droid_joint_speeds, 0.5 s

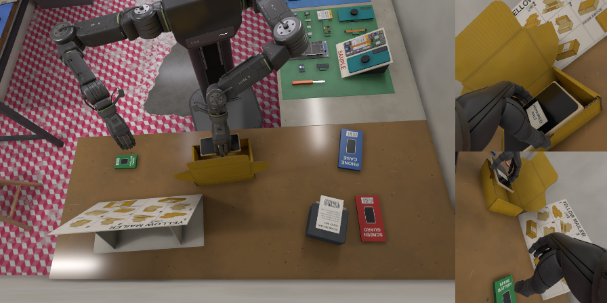R joints 99 103 -98 126 78 -49 -2, 422 -409 147, 15 -16 -98, 90 42 7, 55, tips 13 5 104, 18 73 105, 3 73 105, -11 74 102, -23 76 91. L joints 103 8 -111 94 61 -61 92, 534 -87 112, 0 -7 -100, -99 16 -1, 68, tips 12 3 105, 17 -77 106, 4 -77 105, -11 -77 102, -23 -74 92. Torso joints 661. Base. Camera 982 -65 1089, -39 0 -92, 26 96 -11

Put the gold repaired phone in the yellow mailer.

[0.03, 0.00, -0.02, 0.00, 0.00, -0.02, 0.00, 0.31, 0.000, 0.000, 0.000, 0.000, 0.000, 0.000, 0.000, 0.000, 0.000, 0.000, 0.000, 0.000, 0.000, 0.000, 0.000, -0.34, -0.16, -0.17, -0.42, -0.23, 0.27, 0.00, 0.34, 0.000, 0.000, 0.000, 0.000, 0.000, 0.000, 0.000, 0.000, 0.000, 0.000, 0.000, 0.000, 0.000, 0.000, 0.000, -0.002, 0.000, 0.000, 0.000]
